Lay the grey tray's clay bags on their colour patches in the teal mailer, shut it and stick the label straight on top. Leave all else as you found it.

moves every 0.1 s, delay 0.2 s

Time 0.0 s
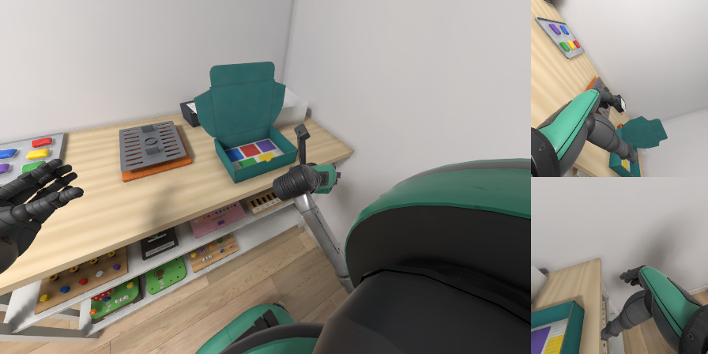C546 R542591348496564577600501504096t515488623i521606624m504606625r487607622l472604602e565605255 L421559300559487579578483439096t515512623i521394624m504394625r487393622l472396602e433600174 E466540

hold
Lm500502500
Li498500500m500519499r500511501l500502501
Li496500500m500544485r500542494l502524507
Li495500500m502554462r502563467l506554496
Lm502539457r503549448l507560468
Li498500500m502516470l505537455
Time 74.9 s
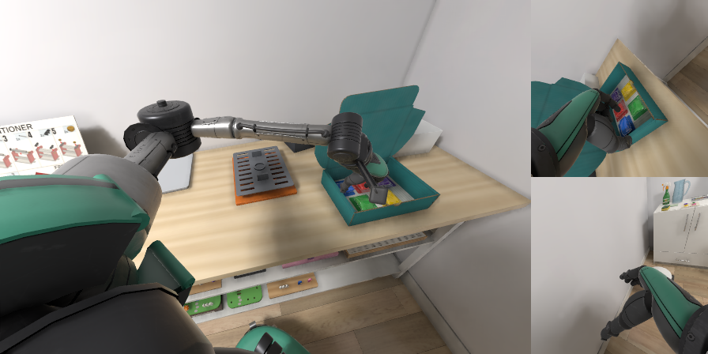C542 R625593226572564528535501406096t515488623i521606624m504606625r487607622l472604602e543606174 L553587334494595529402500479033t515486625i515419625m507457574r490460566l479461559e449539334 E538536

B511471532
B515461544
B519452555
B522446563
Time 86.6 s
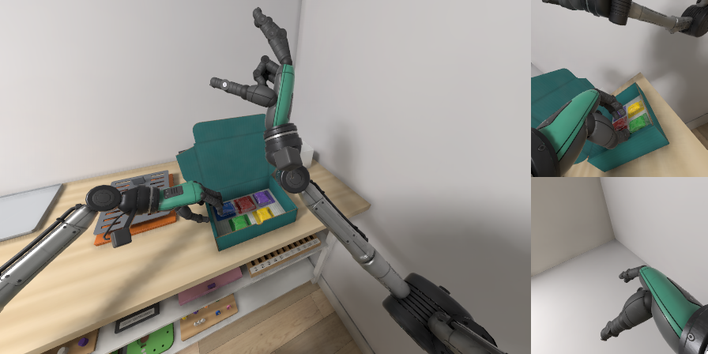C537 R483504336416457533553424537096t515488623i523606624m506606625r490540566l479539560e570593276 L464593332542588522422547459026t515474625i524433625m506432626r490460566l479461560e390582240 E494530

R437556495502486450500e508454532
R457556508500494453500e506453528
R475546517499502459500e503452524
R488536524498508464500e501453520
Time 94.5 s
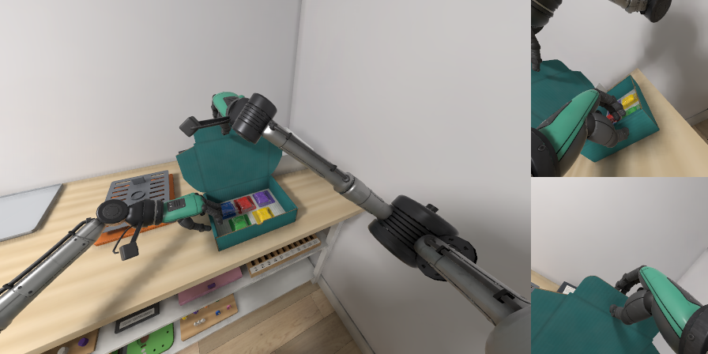C537 R470546370473576559468435569019t515530625i524563626m506564625r490540567l479539560e563565299 L462604332542588522422547459019t515470625i524435625m506436626r490460566l479461560e391585238 E494530

Rt500505500i500493500m500495500 Li500505500
Rt500505500i500493500m500495500 Lt500494498i499501499m500502498r500500499l500500499
Rt500500499i500498499m500495500 Lt501489498i499502499m500503498r500500497l500500498
Rt500500499m500495499 Lt501489498l500500497
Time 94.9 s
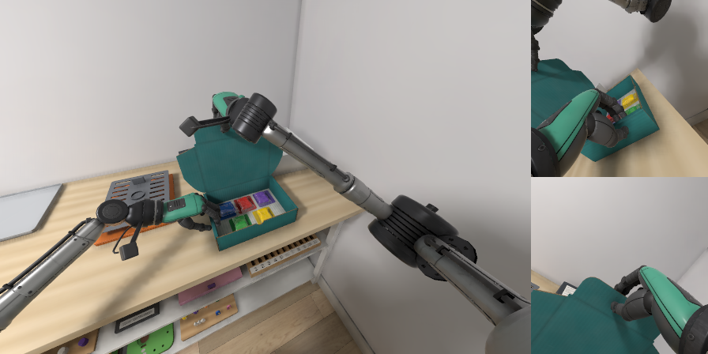C537 R470546370473576559468435569008t515535625i524557627m506558626r490540567l479539560e563565299 L462604332541588522422547459012t515469624i524441625m506442626r490460566l479461560e391585238 E494530

Rt500506498i499493498m500498499 Lt501490498i500503499m500505498r500500497
Rt502520494i497488497m500494496r500501498l500500498 Lt501490497i500504498m499506497r500500497l501499498
Rt504532487i496483494m499488493r500500497l501500497 Lt501489497i499505498m499507497l501499498
Rt505537481i494479490m499486491r500500497 Lt501488496i499505498m499508496r499499498l500499498
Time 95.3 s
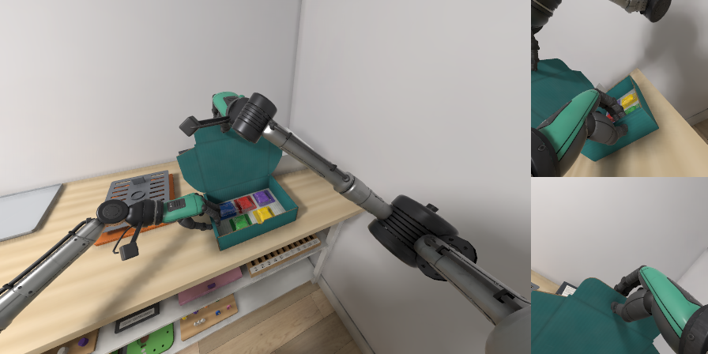C537 R470546370473576559468435569004t515535624i525555626m506554625r490540566l479539560e563565299 L462604332541588522422547459008t515464624i523441625m507441625r491460563l478460557e391585238 E494530

Rt505536482r500500497l501501497 Lt501487496i499506499r499499498l500500498
R500500500501500501500t505536481i494483492m500487492r500500497 Lt501486495i499507498m500509496r500499498l500500498
R501500498504500502500r500500497l500500498 Lt501485495r500499497
R503501495507500503500i495484493r500500497l500500498 Lt501486495l500499498
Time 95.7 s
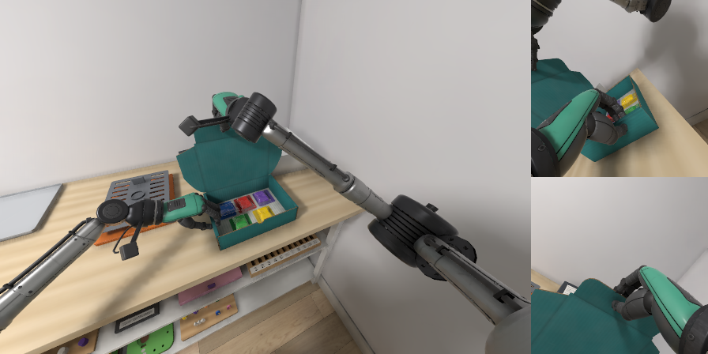C537 R470546369473576559468435569000t515537624i524551625m503551624r490540562l479540556e563565299 L462604332541588522422547459007t515464624i523441625m506441625r490459560l478459554e391585238 E494530

R504502492511500504500 Lt501487496i499506498r500499498
R506503489514500506500t505535482i495482492r500501497l500501498 Lt501489496i499505498m499508497r500499498l500499498
R506504488516500508500 Lm499507497
R506505488518500508500e513526481 Lt501490497
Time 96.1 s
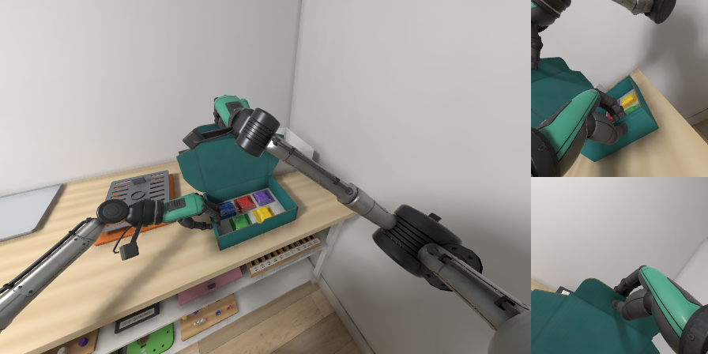C537 R472546367469568567472427562000t515538624i525552626m505552624r490540559l479540554e566569296 L462604332541588522422547459007t515464624i523442625m506442625r490458557l478459552e391585238 E494530

R505506489518500508500r499501498l500501498e511526479 Lt501491497i500504499
R505506489518500508500e506527477 Lt501490497
R504507490518500508500e502529475
R504507490519500508500r500502499e499529474
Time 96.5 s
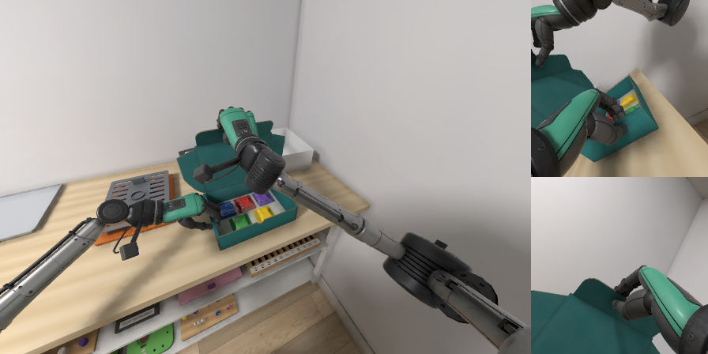C537 R474547363463547580481412543000t515538624i524552626m505552624r490541557l478541551e571580289 L462604332541588522422547459008t515464624i523441625m506442625r490457556l478458551e391585238 E494530

R504507491519500508500 Lt501491497m500506497
R504508492518500508500
R503510493518500508500
R503511493518500508500
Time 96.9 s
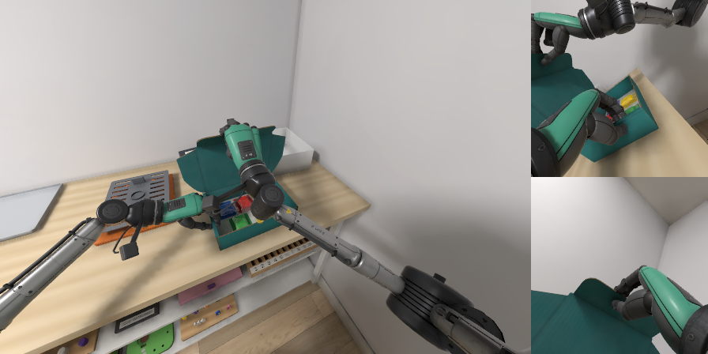C537 R476549359459521589492402519000t515538624i524552626m505552624r490543556l478542551e571591279 L462604332541588522422547459008t515464624i524441625m506442625r490457556l478458551e391585238 E494530

R502513493517500508500
R503515493515500507500
R501517496
R499518500502500500500
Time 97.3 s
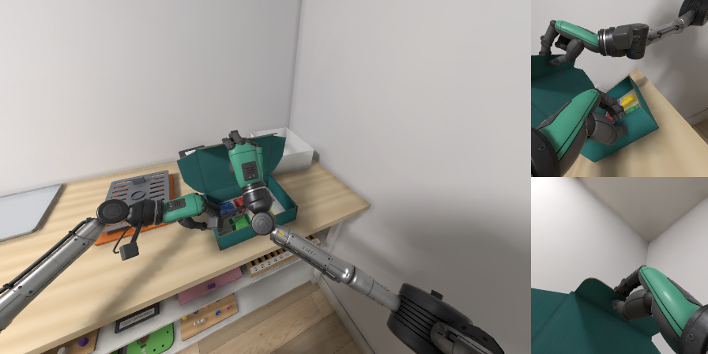C537 R477553356458495591503400496000t515539624i524551626m505552624r490543556l478542551e570596273 L462604332541588522422547459008t515464624i524441625m506442625r490457556l478458551e391585238 E494530

R498515502499500499500
Rt504532483i495481491m500485492
hold
hold
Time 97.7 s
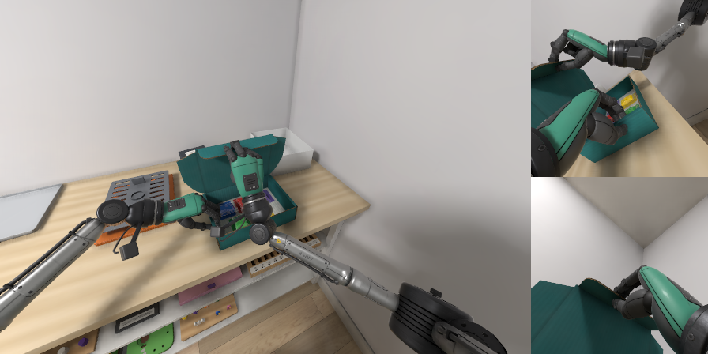C537 R477558355458490590504400491000t515540624i524552626m505552623r490543556l478542551e570595274 L462604332541588522422547459008t515464624i524442625m506442625r490457556l478458551e391585238 E494530

hold
R500508501498500499500t504528486i497483492m501488494
R500512500497500499500t501512496i499493498m501495498
R500514501496500498500t500499500i499500500m500501500
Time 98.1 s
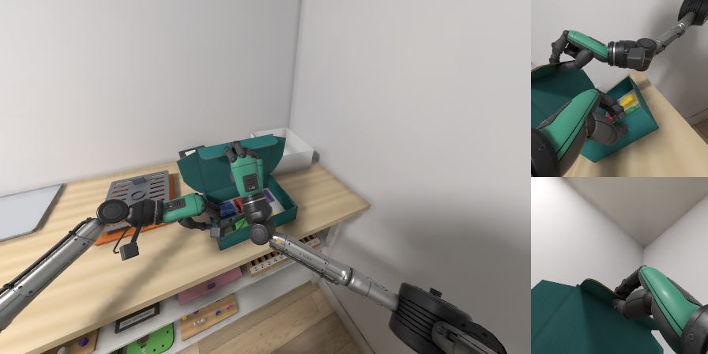C537 R477558355458490590504400491000t514540624i522552626m504552623r490543556l478542551e570595273 L462604332541588522422547459008t515464624i524442625m506442625r490457556l478458551e391585238 E494530

R499513502496500498500i498501500
R498512503496500498500t500498499i500503500m499500499
R498512505496500498500t500498499i499501499m500500499
R498512506496500498500t500496500i499503499m500503500
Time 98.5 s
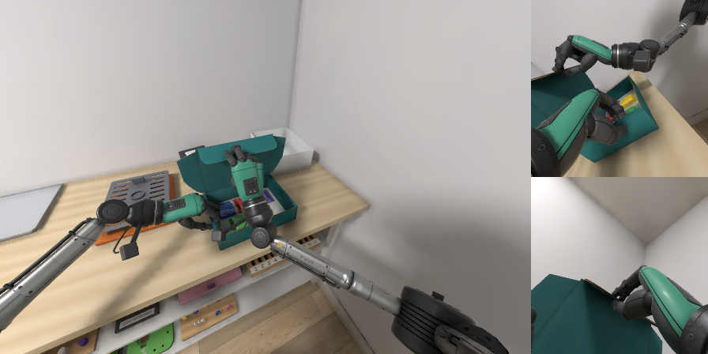C537 R477562355458494591503400495002t514538624i523555627m504555625r490543556l478542551e571596272 L462604332541588522422547459008t515464624i524442625m506442625r490457556l478458551e391585238 E494530

R497511507t500490501i500511498m500510500r500499502l500499501
R497511507497500499500t501487501i500514496m502515499r500498506l501498505 Lt501490497i499505498m500506498
R497510507496500499500t501491501i501513495m503513499r500498504l500498504
R497509507496500498500i501508496m503508499r500498506l500499503
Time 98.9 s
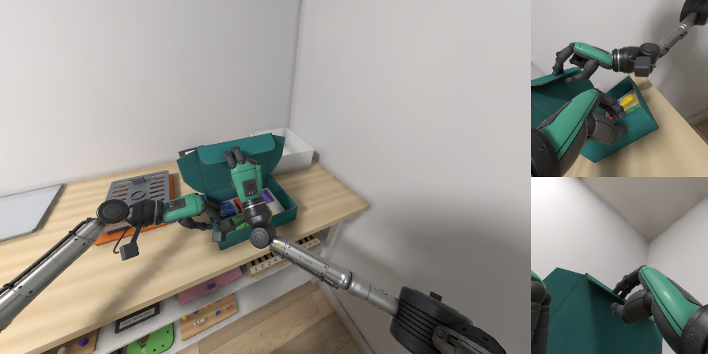C537 R476566358458499591501400499027t514528624i522570626m504570625r490542558l478540553e570596272 L462604332541588522422547459008t515464624i524442625m506442625r490457556l478458551e391585238 E494530

R497508506i502502498m503502499r500499505l500499505
R498506504498500499500i501497500m502498499l501500504
R499503501i501493500m501494499r500500502
R501495494i500491501m500492500r500500501 Lt501491498i499504499m500505498
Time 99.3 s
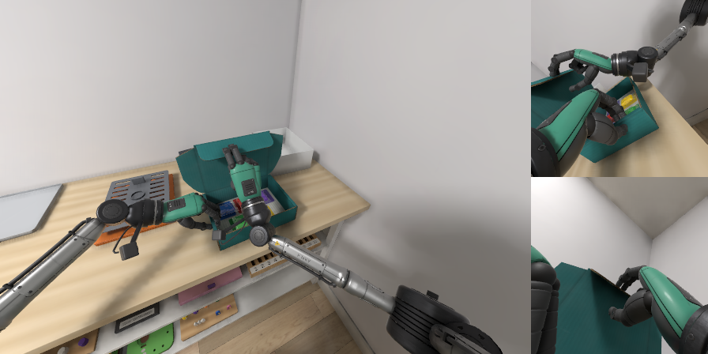C537 R475569360458502591499400502042t515524625i524580623m507581625r490540564l478539558e569596273 L462604332541588522422547459007t515464624i523442625m506442625r490457556l478458551e391585238 E494530

R504487488i500490501m500491500l500500501
R506479486498500499500i499491501m500492500 Lm499504498
R506473487496500498500i499492500 Lt501492498i500504499m499503499
R507467485494500497500i499494500m499496499 Lt501494498i500502499m500502499
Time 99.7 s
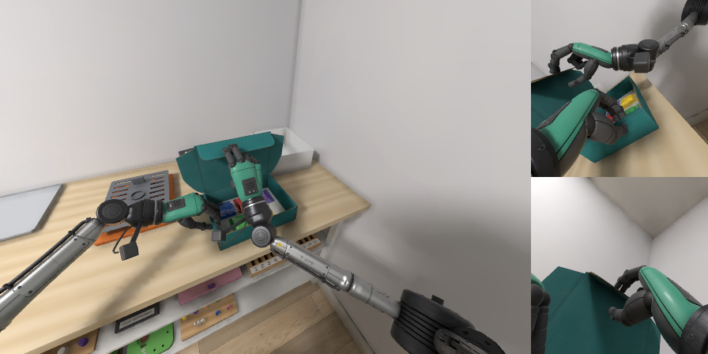C537 R476565357458504591499400503035t515524625i525573624m508574625r490540566l479539559e571597271 L462604332541588522422547459008t515464624i523442625m507442626r490457556l478458551e391585238 E494530

R508463483493500497500i499495500m499500500e504503493 Lt501496498m500502499r500500501l501500501
R507468485494500497500i499498501m499500501e505498500 Lt500497499i499501499m500501499r500501502l501501502
R505478489495500498500i500502501 Lt500496499i499502499m500503499r500501502
R503489494i500504501 Lt500492498i499504499m500505498
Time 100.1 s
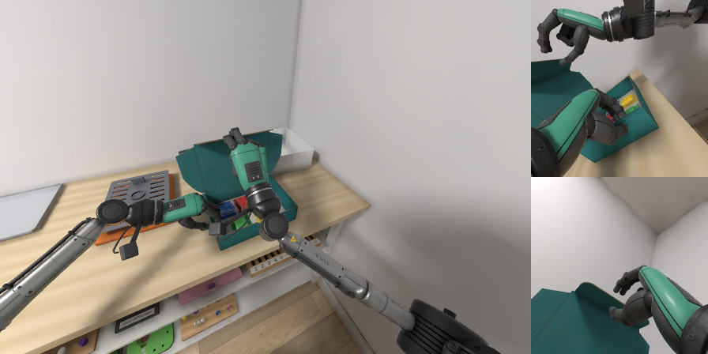C537 R480551350458513590495401512029t515524625i523566625m507570625r490540566l478539560e573599267 L462604332541588522422547459009t516465624i523441625m506441626r490457557l478458551e391585238 E494530

Lt501488496i499506498m499507497r500499499
Ll500499499
Lt501490497r499499498
Rt500499500i500501500m500501500 Lt501493498i500504499m500505498r500500499
R504501501497500500500 Lt500498499i500501499m500502499l500501500
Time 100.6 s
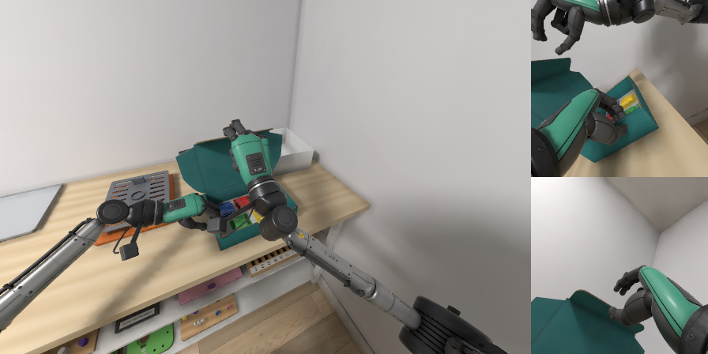C537 R481548348459517589493401516030t515524625i523569626m506570625r490540566l478539560e574598268 L462604332541588522422547459007t515464624i523441625m506442625r490457557l478458552e391585238 E494530

R508503501494499501500 Lt500501500i500499500m500499500r500500501l500501501
R513504502492498502500 Lt500501500i500499500r500500501
R517506503489497503500 L500497500t500501500i500498500m500498500
R520508506487497503500 L498485501499499499500t500502500i500497500m500497500
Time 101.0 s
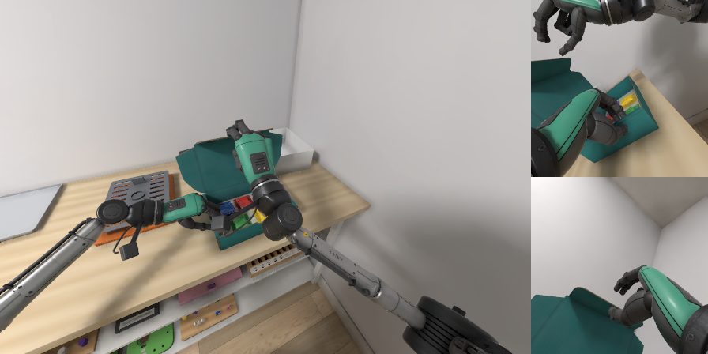C537 R483549348457522588494402521032t515523625i523570626m506571625r490540566l479539560e576597268 L462604332541588522422547459010t515465624i523440625m506441626r490457557l478459552e391585238 E494530

R521509508487497503500 L495473502498497497500t500506500i500494500m500493500r500501501l501500501
R522508509487497503500 L488474505496493494500t500510500i500491500m500491499r500500502l500500502
R522508511486497503500 L481481508494489490500r500503504
R522508513486497503500e525482504 L478486510493487488500i501496501m500496500r500503504l501502503
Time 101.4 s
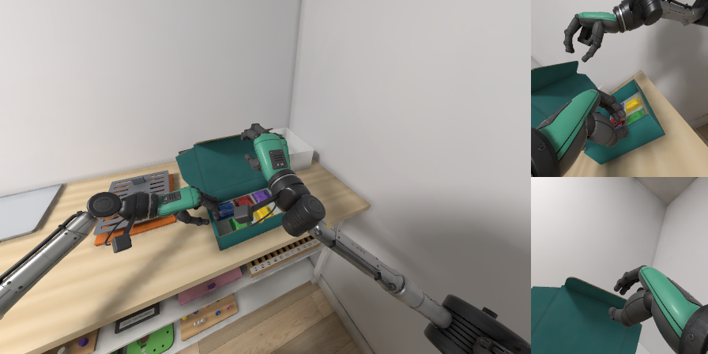C537 R491553351452535580497408538032t515523625i523570626m506571625r490540566l479539560e584594267 L461596333544587521425548456019t515470624i523435625m506435626r490458558l478459553e390583238 E494530

R522509514487497503500e525480504 L478489510492486488500r500502504l501502503
R522509515487497503500e524479503 L479490509492486489500l501501503
R522509517487497503500e522478503 L480490508492486489500r500500502
R523509518486497503500 L481490508492486489500l500500502
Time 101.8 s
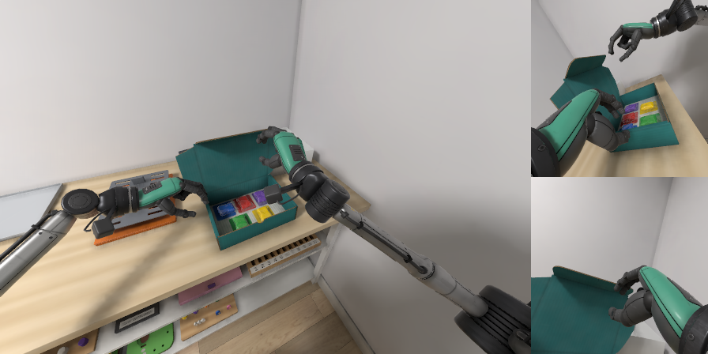C537 R501558357446549568499418558032t515523625i523570626m506571625r490540566l479539560e597584269 L451589337555581522447554435032t515476624i524430626m506430625r490461564l479461557e388581234 E494530

R522509519486497503500 L482491507492486489500r500499501
R521508520487497503500 L483491507493486489500r500499501
R521509520487496503500 L483491506493486490500l500500501
R520509521487496503500 L484491506492486490500
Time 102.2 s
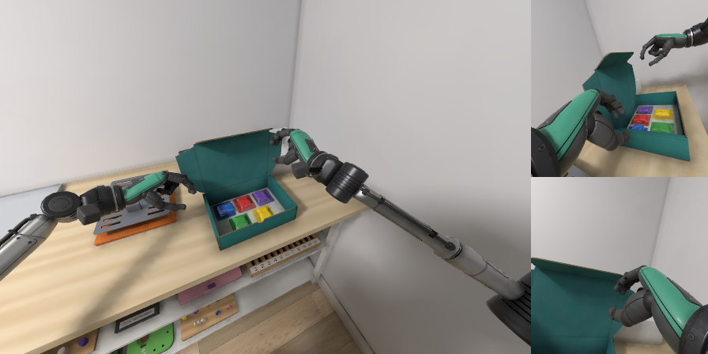C537 R509562363441558556499430571032t515523625i523570626m506571625r490540566l479539560e603577270 L444585340562574525467553422032t515476624i524430626m506430625r490460565l479461559e386580231 E494530

R519509521486497503500 L486491506492485490500
R517509522486496503500 L487492506492485491500
R516508522487496503500 L488492505492485491500
R515508522487496504500 L489493505492485491500
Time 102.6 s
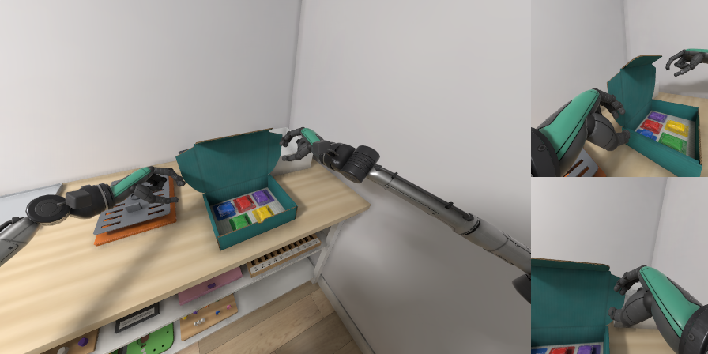C537 R517566372435564541498445584032t515523625i523570626m506571625r490540566l479539560e608566273 L438581343567568530493547412032t515476624i524430626m506430625r490460566l479461560e383576227 E494530

R514508522487496503500 L490493506491485491500
R511507522487496503500e492484515 L493493506491485492500
R508507521487496503500e487492517 L494494507491484492500
R505507520487496504500e482500518 L495494508492484492500
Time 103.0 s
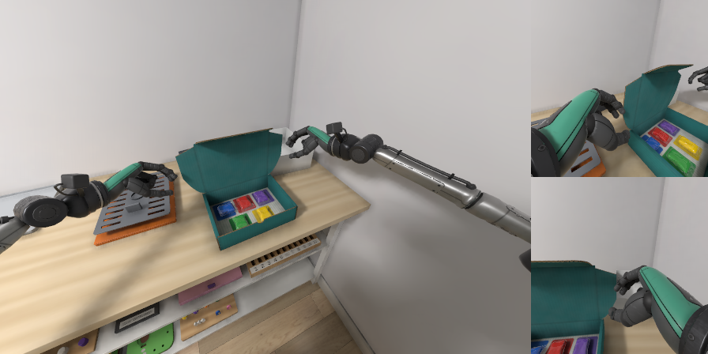C537 R523570381430567524494462592032t515523625i523570626m506571625r490540566l479539560e608557278 L433578346568563537518535408032t515476624i524430626m506430625r490460566l479461560e379569226 E494530

R502508519487495504500e478504519 L496494509492484492500
R499506519487495504500 L498494509491484493500
R496506517488495503500 L499495510491484494500
R493505514489496503500 L501496512491485494500
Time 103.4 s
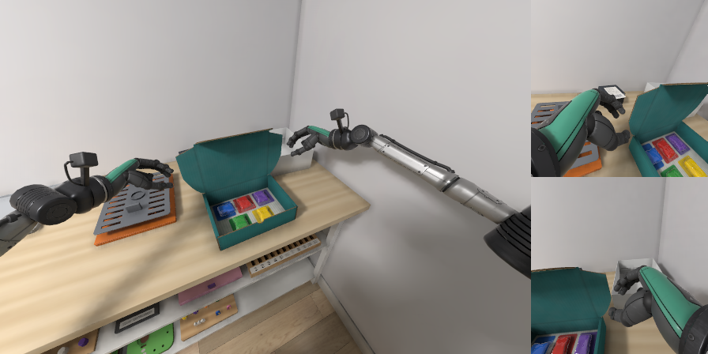C537 R524573389425566505489480597032t515523625i523570626m506571625r490540566l479539560e601556285 L431576349566560545542520412032t515476624i524430626m506430625r490460566l479461560e382574228 E494530

R492504512490496503500 L503497512492486495500
R493502509493497502500 L503498509494489497500
R495501505496498501500 L502499505497493498500
L501499502
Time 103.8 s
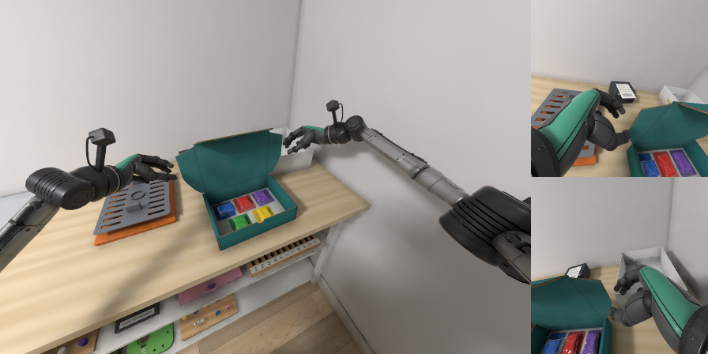C537 R521575394422562490483495598032t515523625i523570626m506571625r490540566l479539560e589555294 L432574354561561551561505421032t515476624i524430626m506430625r490460566l479461560e388581236 E494530

R500500500499500500500
R500499500
hold
hold
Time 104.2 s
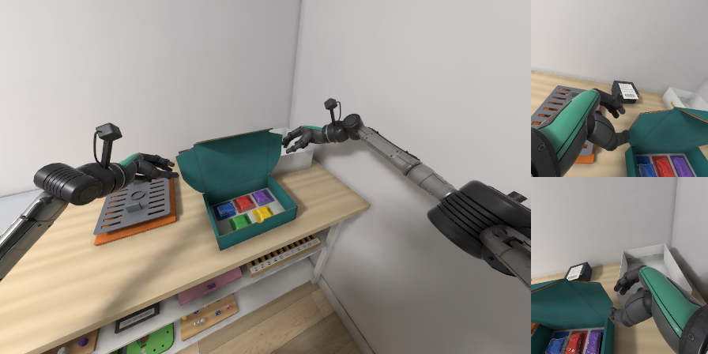C537 R520575395422561487482498598032t515523625i523570626m506571625r490540566l479539560e584555296 L432574355559561553565503424032t515476624i524430626m506430625r490460566l479461560e390583239 E494530

hold
R489499497500498500500t500506500i500495500m500495500 L509500502499501500500t500496500i500506500m500505500
R478499495500496500500 L519501505499502500500
R475500493t500504499i500497499m500498499 L522501508
R480500491t501511497i500494498m500495498r500500498l500500498 L519500508t500498500i499503499
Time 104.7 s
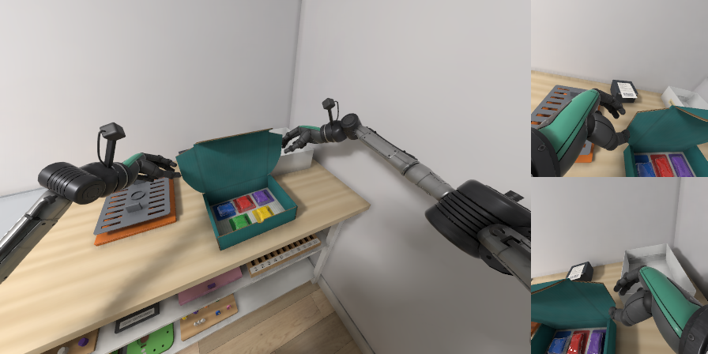C537 R517575394422561485480498598027t515526625i523567626m506568626r490540566l479539560e584555297 L434574356560561552564502423027t515475624i524433626m506432625r490460566l479461560e390583240 E494530

R488500493t500501500i500499500m500499500r500500501l501500500 L511499505t501492498i499504498m500504498r500500499l500500498
Rt500498501m500499501r500500501 L504499501t500501500i500500499m500501500r500500501l501500500
Rl500500501 Lt500497499i500501500m500502499r500500499l500500499
Lt500493499i500503500m500504499r500500497l500499498
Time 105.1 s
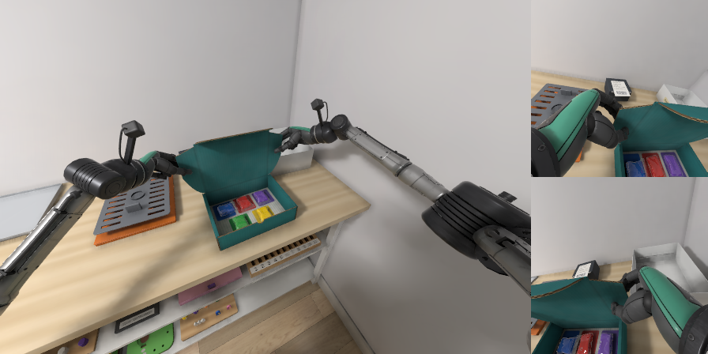C537 R510575391423561484478498598017t515532624i523563625m506565625r490540566l479539559e583556297 L441575359560561551563502423017t516469623i523438624m506436624r490460565l479461559e395585245 E494530

Rt500503500i500497500m500497500 Lt500501501i500499501m500501501r500500501l500500501
Rt500506500i500495500m500495500 Lt500500502i500502501m500502502
Rt500506500i500494500m500495500 Lt499500501i500503501m500503501
Rt500505500i500494500m500494500 Lt500496500i500505500m500505500
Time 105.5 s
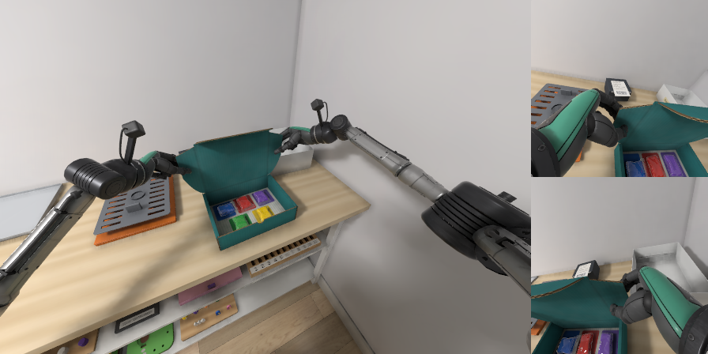C537 R510575391423561484478498598017t515531625i523563626m506563625r490540566l478539560e583556297 L441575359560561551563502423014t515467624i523438625m506438625r490460565l479461559e395585245 E494530

Rt500505500i500494500m500494500 Lt500495500i500506500m500506500
Rt500505500i500494500m500494500 Lt500496500i500506500m500505500
Rt500505500i500494500m500499500 Lt500496500i500506500m500506500
Rt500506498i500497499m500496498 Lt500495498i500503498m500503498r500500499l500500499
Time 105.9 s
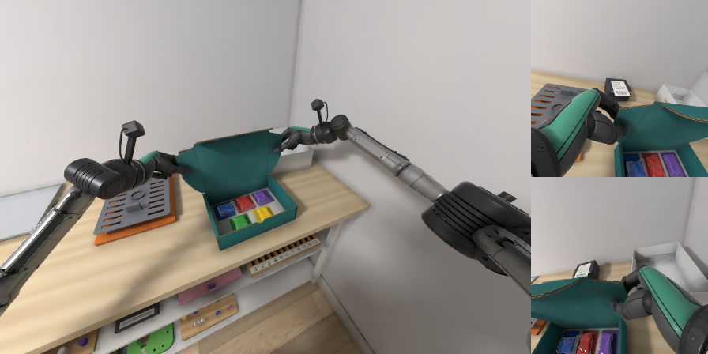C537 R510575392423561484478498598003t515538625i523555626m507556626r490540566l478539560e583556297 L441575359560561551563502423005t515464624i524444626m506444626r490460566l479461560e395585245 E494530

Rt502519492i498491496m499490495r500501498l501500498 Lt502483493i498507496m500508495r500500497l500500498
Rt504530485i496485492m498484491r500500497l501500497 Lt504471486i497512493m499513491l501500497
Rt505535481i496485491m498485491r500500497 Lt504469484i497513493m498515491r500500497
Rt505535481i496485491m499484491r500500497l501500497 Li497514494m498515491r500500497l501499497
